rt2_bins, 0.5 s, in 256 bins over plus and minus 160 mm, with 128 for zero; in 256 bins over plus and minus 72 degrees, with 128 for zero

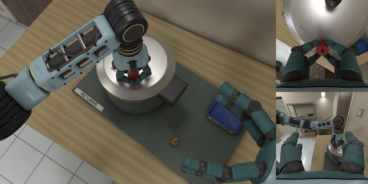R 475 -90 436, -1 100 -7, 100 1 -4, 112, tips 19 -66 131, 19 66 131, -19 66 131, -19 -66 131. L 589 134 213, 0 0 -100, 67 -74 0, 17, tips 19 18 131, 19 -15 131, -19 -8 131, -19 9 131. Base. Camera 344 -61 807, 32 24 -92, 52 -86 -5

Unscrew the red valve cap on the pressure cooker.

0 128 128 128 128 128 128 0 128 128 128 128 128 128 128 128 128 128 128 128 128 128 128 128 128 128 255 128 117 124 128 145 121 128 139 122 128 116 122 128 128 128
